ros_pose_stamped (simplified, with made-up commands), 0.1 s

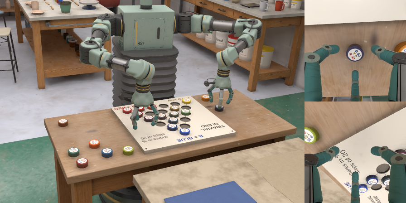R 595 -157 76, 0 0 -100, -65 76 0, 78, tips 0 -47 147, 40 23 146, -41 24 146. L 406 302 41, 0 0 -100, -81 -58 0, 78, tips 0 47 147, 41 -23 146, -41 -24 147. Base. Camera 2012 -537 853, -87 26 -42, 27 96 4
right_pose: {position: {x: 0.5949, y: -0.1567, z: 0.0760}, orientation: {x: -0.348, y: 0.938, z: -0.001, w: 0.000}}
right_gripper: {position: 0.0779}
right_thumb: {thumb_x: 0.0000, thumb_y: -0.0471, thumb_z: 0.1466}
right_index: {index_x: 0.0404, index_y: 0.0232, index_z: 0.1463}
right_middle: {middle_x: -0.0407, middle_y: 0.0236, middle_z: 0.1463}
left_pose: {position: {x: 0.4057, y: 0.3021, z: 0.0414}, orientation: {x: 0.890, y: -0.457, z: -0.001, w: 0.001}}
left_gripper: {position: 0.0784}
left_thumb: {thumb_x: 0.0000, thumb_y: 0.0471, thumb_z: 0.1467}
left_index: {index_x: 0.0410, index_y: -0.0234, index_z: 0.1465}
left_middle: {middle_x: -0.0409, middle_y: -0.0237, middle_z: 0.1466}
base: {forward: 0.0000, left: 0.0000, turn_left: 0.000}

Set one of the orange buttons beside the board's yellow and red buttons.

right_pose: {position: {x: 0.6056, y: -0.2358, z: 0.0757}, orientation: {x: -0.347, y: 0.938, z: -0.002, w: -0.001}}
right_gripper: {position: 0.0781}
right_thumb: {thumb_x: 0.0000, thumb_y: -0.0468, thumb_z: 0.1465}
right_index: {index_x: 0.0408, index_y: 0.0234, index_z: 0.1463}
right_middle: {middle_x: -0.0413, middle_y: 0.0238, middle_z: 0.1462}
left_pose: {position: {x: 0.4058, y: 0.3024, z: 0.0413}, orientation: {x: 0.890, y: -0.457, z: -0.001, w: 0.001}}
left_thumb: {thumb_x: 0.0000, thumb_y: 0.0473, thumb_z: 0.1467}
left_index: {index_x: 0.0406, index_y: -0.0229, index_z: 0.1466}
left_middle: {middle_x: -0.0407, middle_y: -0.0236, middle_z: 0.1467}
